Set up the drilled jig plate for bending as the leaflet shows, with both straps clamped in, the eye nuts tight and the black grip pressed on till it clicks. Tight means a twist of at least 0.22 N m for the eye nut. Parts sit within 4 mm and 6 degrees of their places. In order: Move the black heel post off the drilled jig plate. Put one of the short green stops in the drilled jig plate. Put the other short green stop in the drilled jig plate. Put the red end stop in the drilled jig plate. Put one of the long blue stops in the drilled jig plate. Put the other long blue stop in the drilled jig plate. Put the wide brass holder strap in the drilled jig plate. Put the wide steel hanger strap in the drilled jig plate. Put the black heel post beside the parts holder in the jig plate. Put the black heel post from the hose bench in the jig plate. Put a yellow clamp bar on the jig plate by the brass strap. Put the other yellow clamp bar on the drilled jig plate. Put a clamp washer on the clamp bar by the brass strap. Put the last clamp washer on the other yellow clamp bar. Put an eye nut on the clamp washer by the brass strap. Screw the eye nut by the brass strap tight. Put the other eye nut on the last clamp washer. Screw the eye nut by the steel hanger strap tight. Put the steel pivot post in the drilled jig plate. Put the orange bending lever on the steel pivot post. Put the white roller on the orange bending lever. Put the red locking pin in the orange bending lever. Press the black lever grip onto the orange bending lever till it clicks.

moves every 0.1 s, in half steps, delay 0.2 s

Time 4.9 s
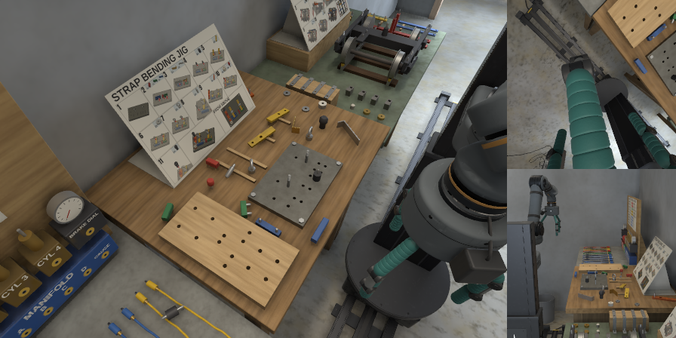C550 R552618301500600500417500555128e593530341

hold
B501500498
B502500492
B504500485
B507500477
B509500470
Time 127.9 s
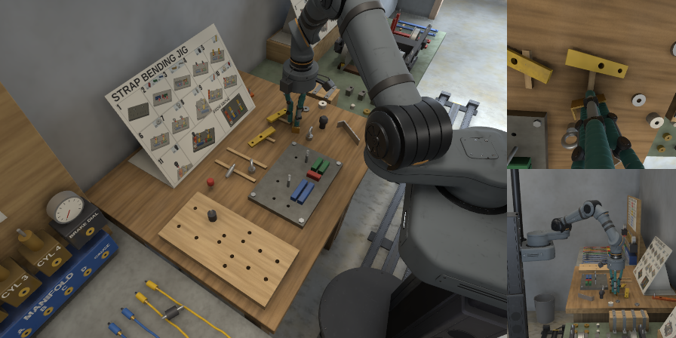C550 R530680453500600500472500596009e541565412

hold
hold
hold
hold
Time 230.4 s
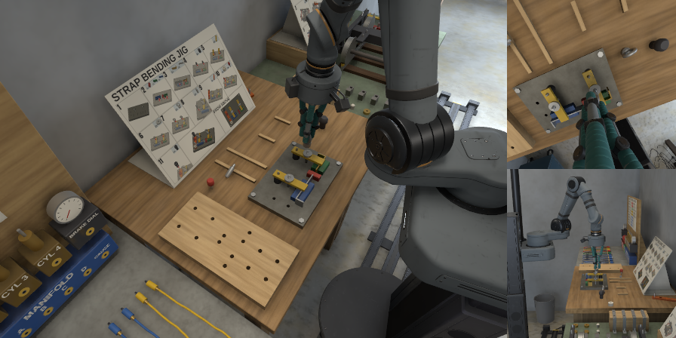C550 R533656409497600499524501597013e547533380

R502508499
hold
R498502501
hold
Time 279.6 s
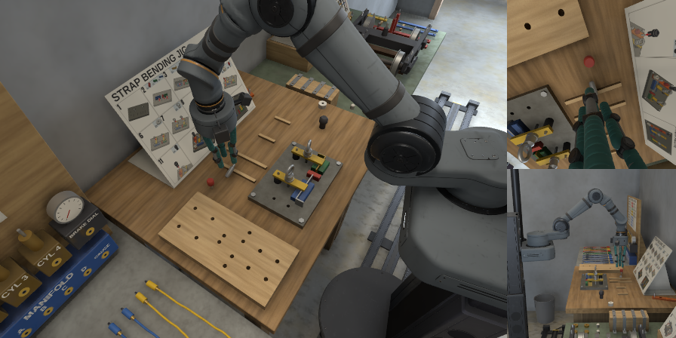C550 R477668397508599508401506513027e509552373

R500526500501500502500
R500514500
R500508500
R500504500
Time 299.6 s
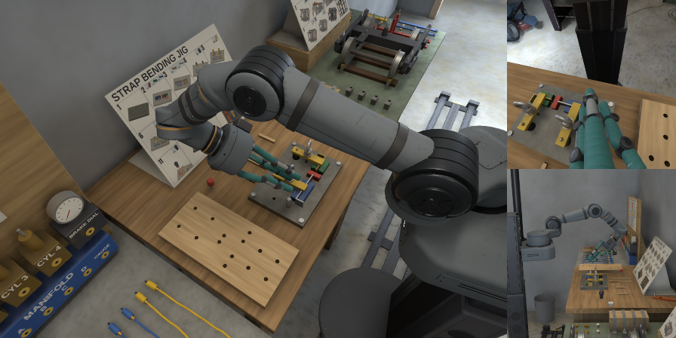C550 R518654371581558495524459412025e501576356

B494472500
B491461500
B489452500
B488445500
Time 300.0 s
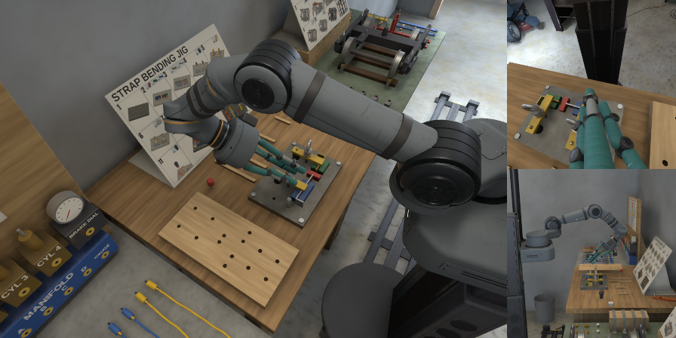C550 R524655380581558495524459412025e507576365

B488440500
B487438500
B486439500
B488442500
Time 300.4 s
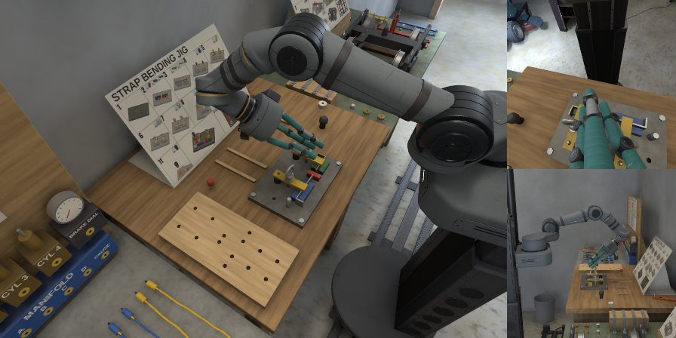C550 R539655403581558495524459412025e522576387

B490448500
B490456500
B492466500
B495477500
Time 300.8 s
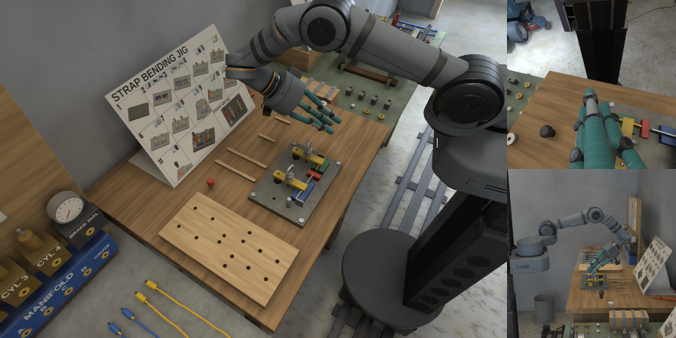C550 R552655424581558494524458412025e535576408

B498488500
hold
hold
hold
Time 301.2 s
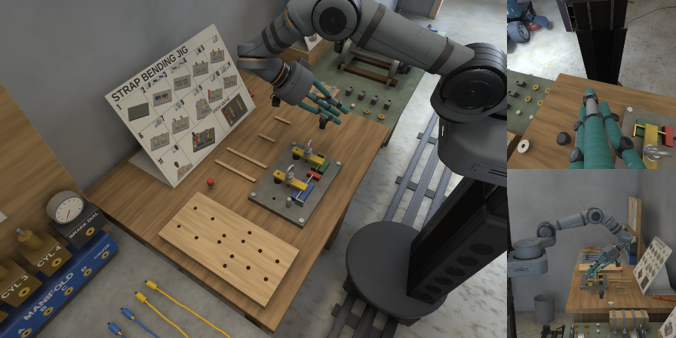C550 R555655429581558494524458412025e539576413

hold
hold
hold
hold
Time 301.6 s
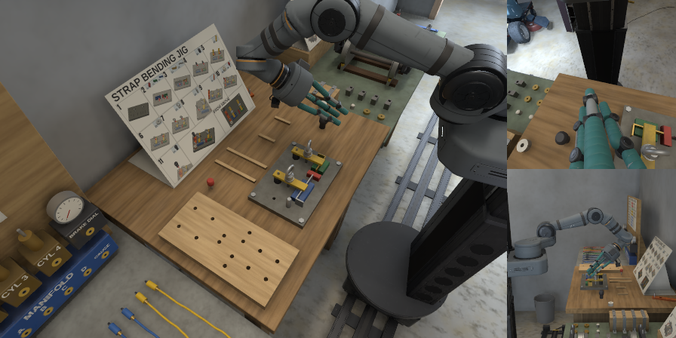C550 R556655429581558495524459412025e538576413

R500496500
R496478505498498501500
R487464514495496506482
R464480539486484519500
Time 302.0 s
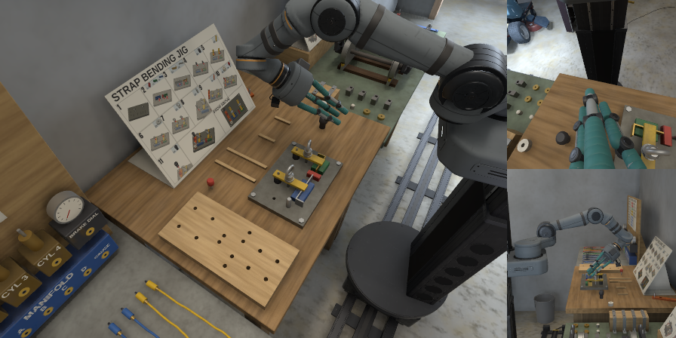C550 R555651429580559495526458413025e539574413

R437506568476472531500
R420520585471464539500
R414524594472460541500
R412522595475456541500
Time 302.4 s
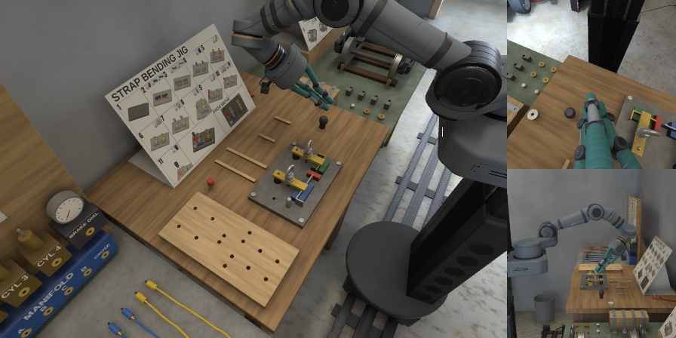C550 R541652444565576499554453430003e540570420

R409522594479452544500
R409524594482448544500
R409522594486448544500
R408522595492446542500e510514542
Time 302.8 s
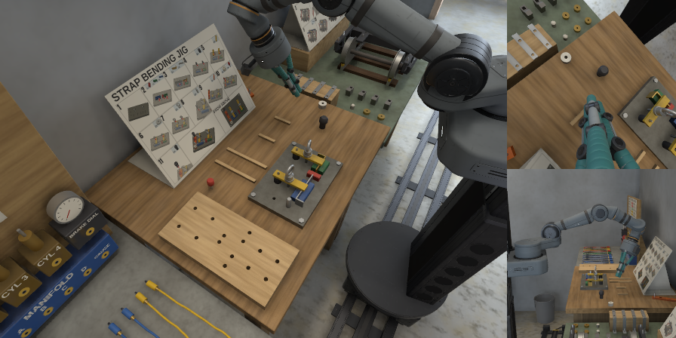C550 R521657465538592504587466464003e540570431

R408520595495444542500e511522544
R407520594498444540500
R408520595505444538500
R409520594509444538500
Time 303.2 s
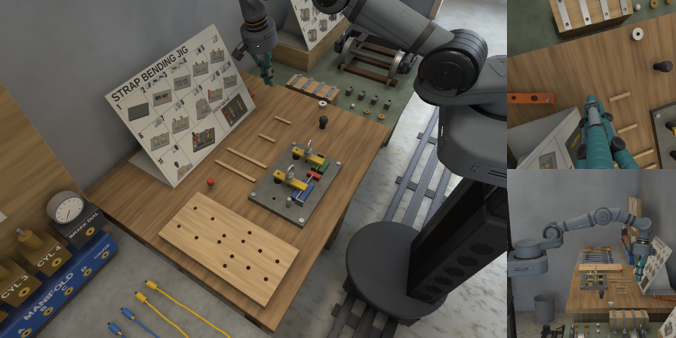C550 R504661483512599510599488499003e542575442

R415518588511448536500
R427516574513456533500
R442518560513466525500
R463528535507480517500
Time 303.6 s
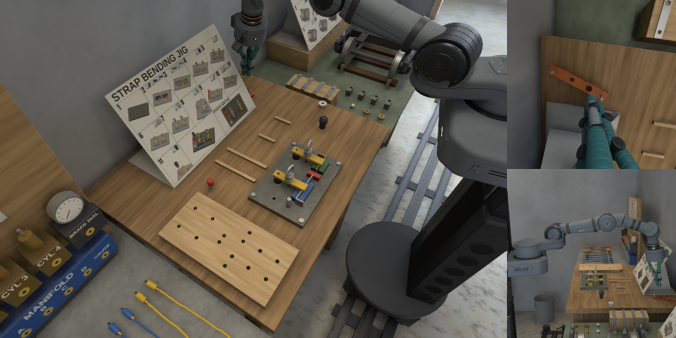C550 R486665501483597516592510537003e543582452

R481538515504492509500
R493532505
R496520498
R500510500
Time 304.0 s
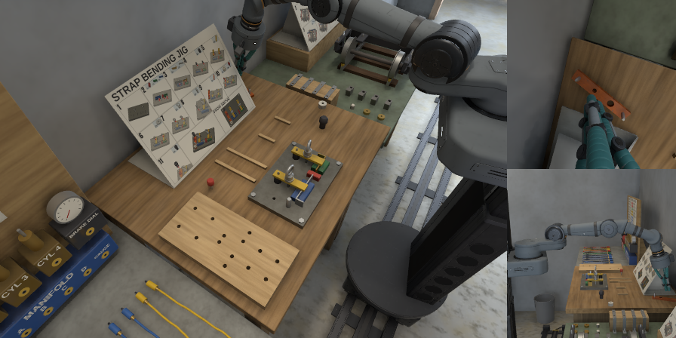C550 R481671506475595517588515546003e543589456

R500506500
hold
hold
R500500500
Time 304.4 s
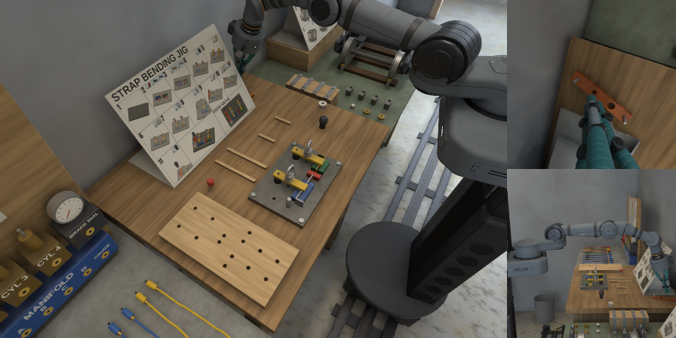C550 R481673506474595517588515546003e543589455

hold
R501502502
R498512501
R497524502
R497528502
R498524501
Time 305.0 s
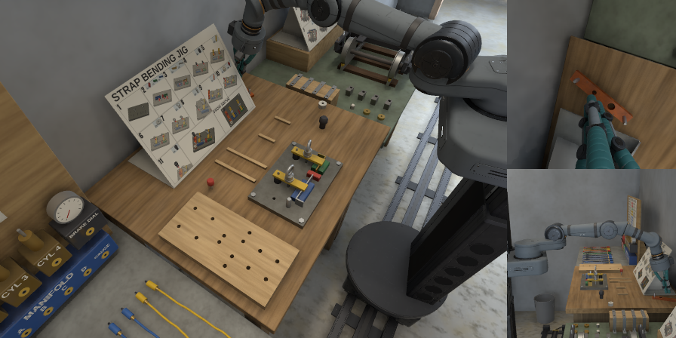C550 R481675506474595517588515546003e543592456

R499518498
R500512500
R500508500
hold
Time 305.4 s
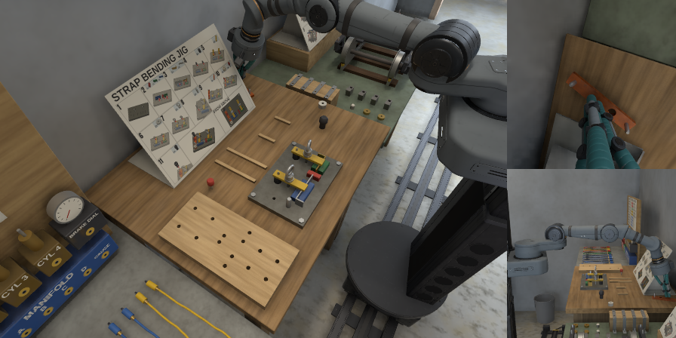C550 R481680506474595517588515546003e543595456

hold
hold
R500500500
R500504500
R500506500
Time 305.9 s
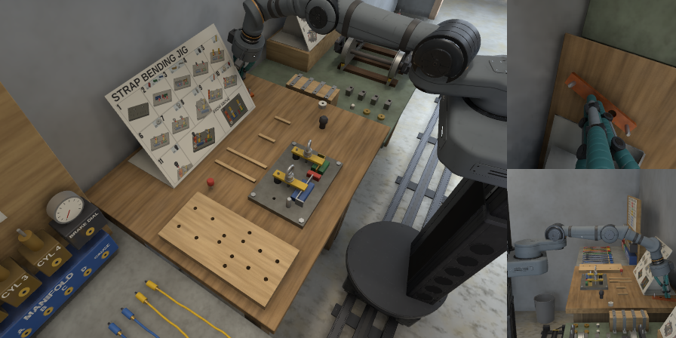C550 R481680506474595517588515546003e543595456

R500508500
R508510497
R520510491
R535510483
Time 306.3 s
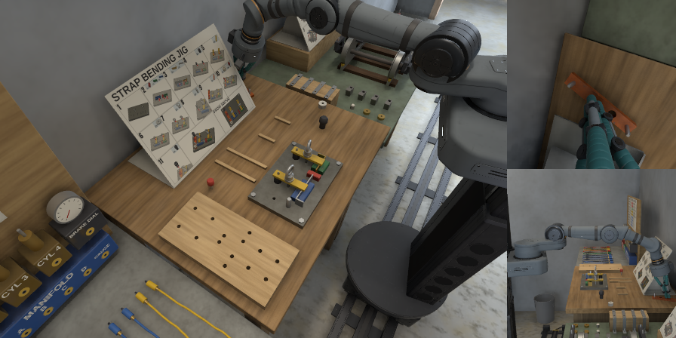C550 R481680506473595518587516546003e543595456

R541510479
R541508479
R541508482
R541508482
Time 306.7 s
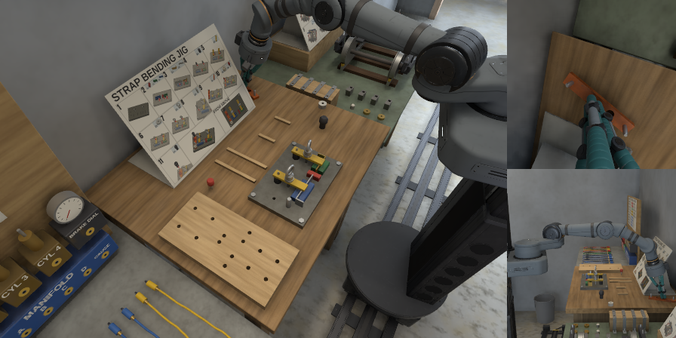C550 R488680503473595518587516546003e547589451

R541510479
R540508480
R534508482
R524508489
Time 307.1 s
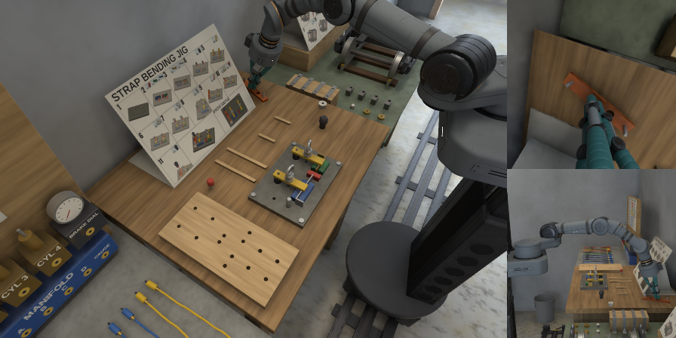C550 R497680499473595518587516546003e551584447

R513510494
hold
hold
R502484499
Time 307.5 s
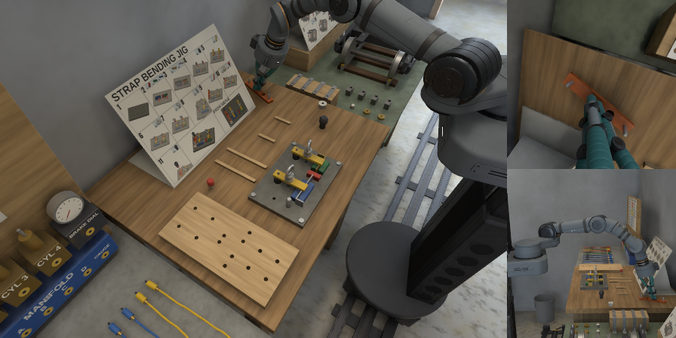C550 R499680498473595518587516546003e552583445

R502466496499498498500
R501456497501490497500
R503460493500478490540
R501476494503458483540
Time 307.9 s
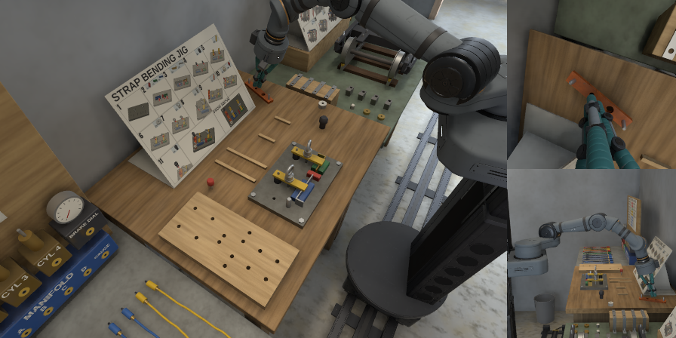C550 R499673497475595516585514550003e553578445

R501492497505438475540
R501500494502424472540
R503500493501420473535
R504500492497424478500
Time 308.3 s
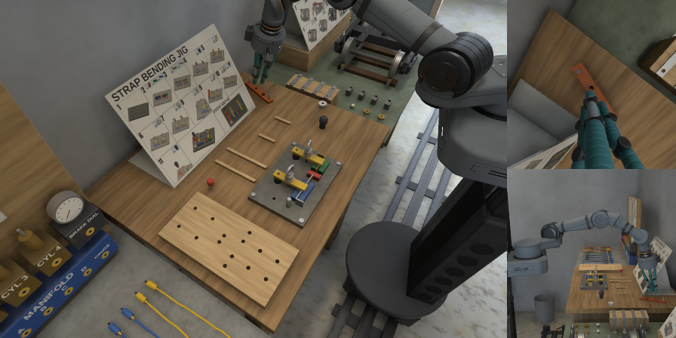C550 R500671496487599509552499585031e549576449

R502498492495432482500
R501500494495444486500
R502500496495454489500
R502500496495466493500
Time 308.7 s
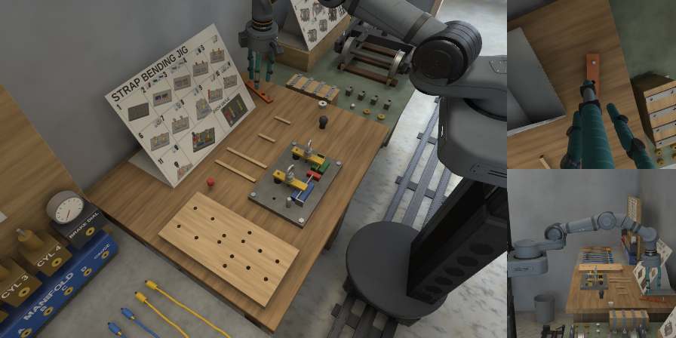C550 R500671495498600503505497600053e545578455

R501500497497478495500
R501502497498486497500
R500504500499492498500
R500504500
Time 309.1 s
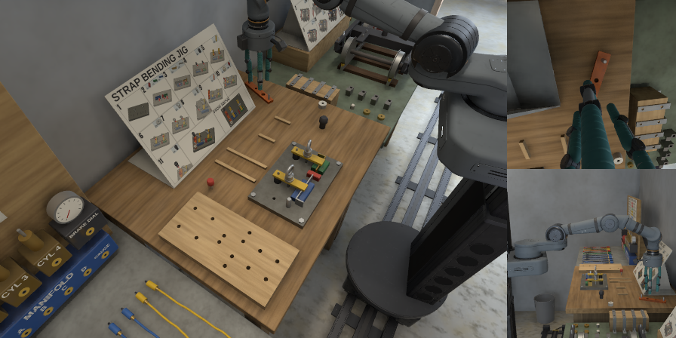C550 R500671494501600501490499599053e544581458

R500504500
hold
hold
hold
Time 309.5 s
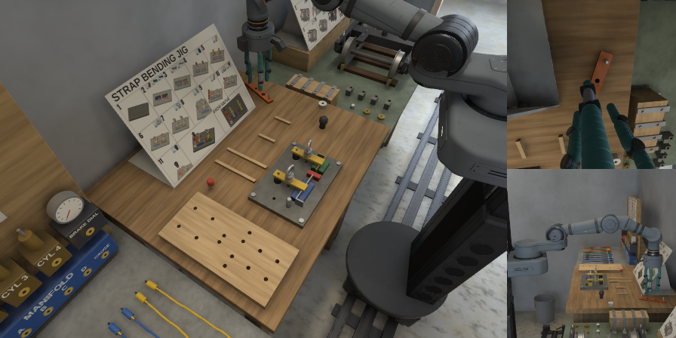C550 R500672494501600501489500599053e544581458

R500518500
R500536500
R500542500
R498540501
R497534499
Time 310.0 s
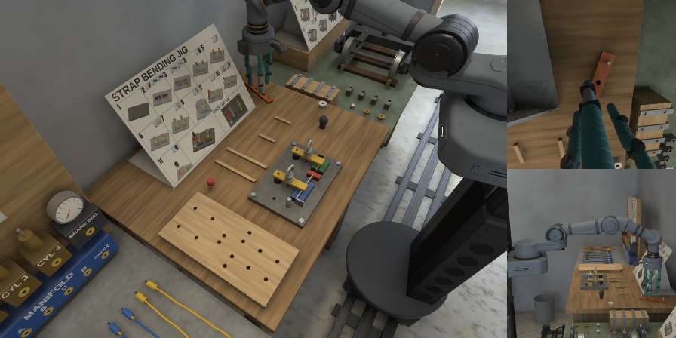C550 R501677494502600500489500599053e543585459

R499528498
R500516500
R500506500
hold
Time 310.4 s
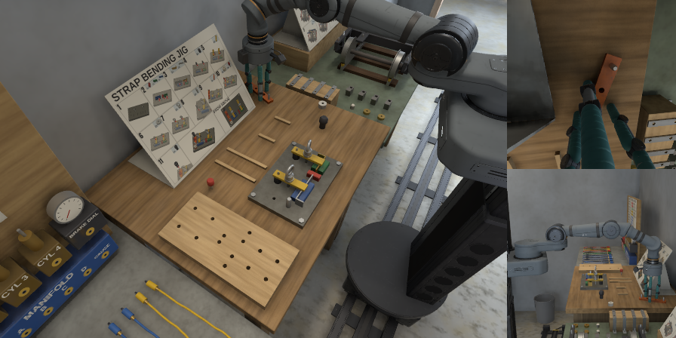C550 R500683494501600501489499599053e543589459

R500506500499500498474
hold
hold
hold
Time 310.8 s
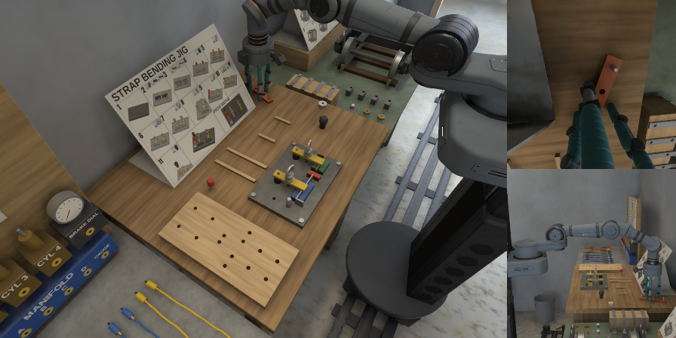C550 R500683494500600501489499599046e543589459

hold
hold
hold
hold
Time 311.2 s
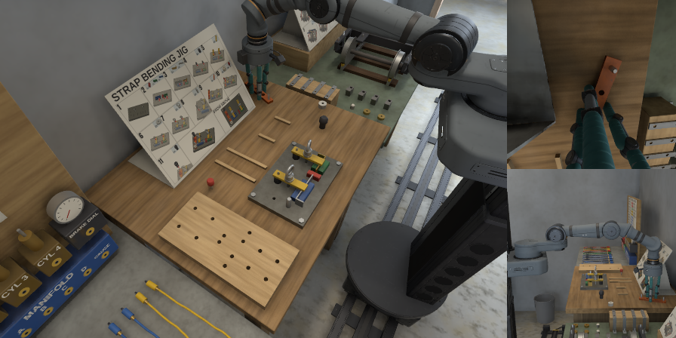C550 R500683494501600501489499599037e543590459

R506486498
R506464498e504476492
R500446500
R501440497
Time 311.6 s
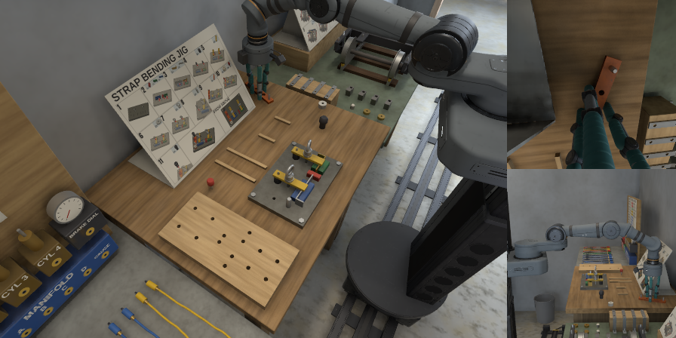C550 R500680494501600500489500599036e543587459

R500442493
R503446483
R505454458500496500500
R508462431502494499500
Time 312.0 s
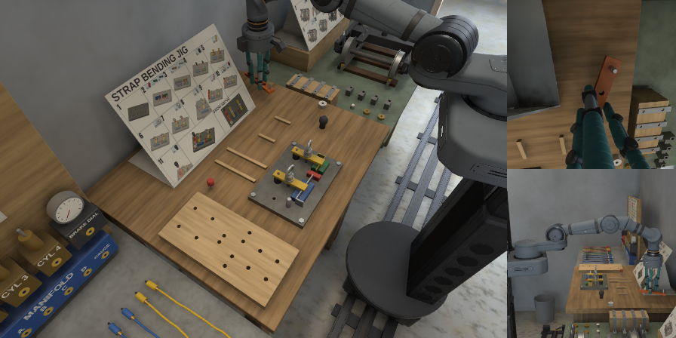C550 R500668492501600500489500599036e544578456

R512468404502492499500
R513472389501492497500
R514474383499490498500
R516474382499490498500
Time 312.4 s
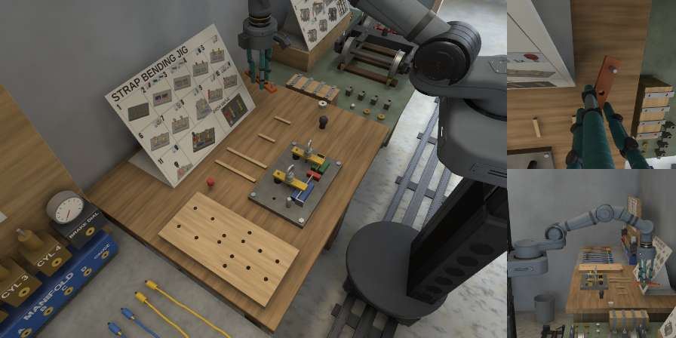C550 R502661476500600501484499599036e546563441

R516474382499490498500e513460410
R514474383501490497500e515462412
R513474382501490497500e515464417
R513474382499490498500
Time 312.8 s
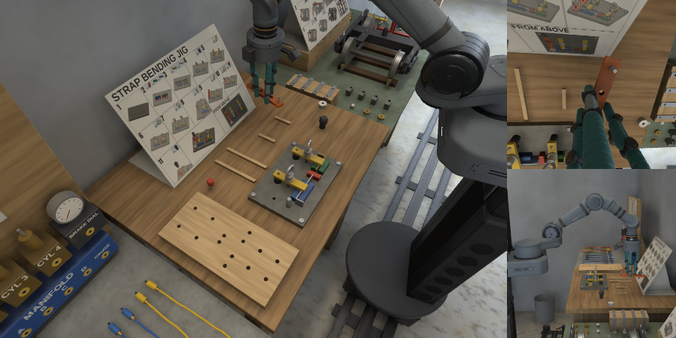C550 R506655447500600501475499597036e550552421

R514474383499492498500
R514474383499492498500
R514474383499490498500
R514474383499490498500
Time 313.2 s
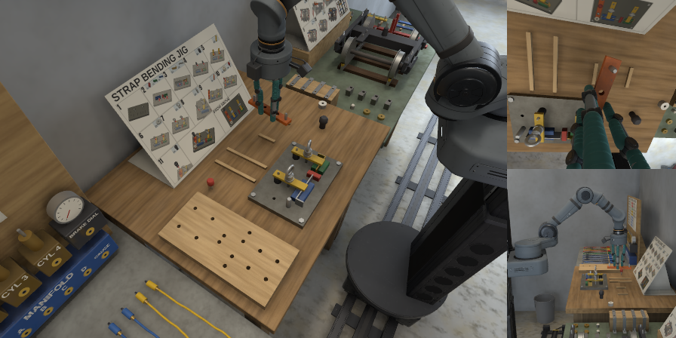C550 R509650421500600501469499595036e555544403

R514474383499490498500
R512476384499490498500
R513476389499490498500
R512478394500490500500
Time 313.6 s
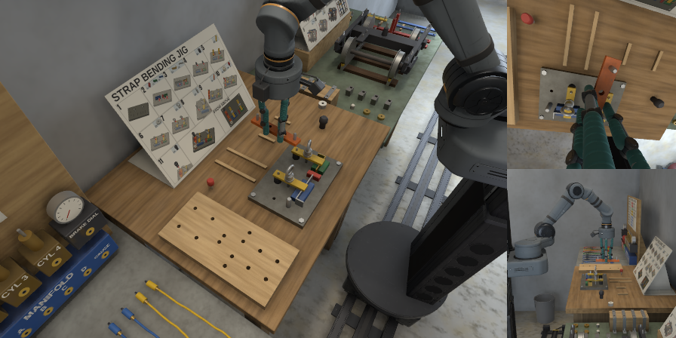C550 R511645398501600501462499593036e560539387

R511486410500492500500
R509498428500494500500
R504520453
R503538476497498499500
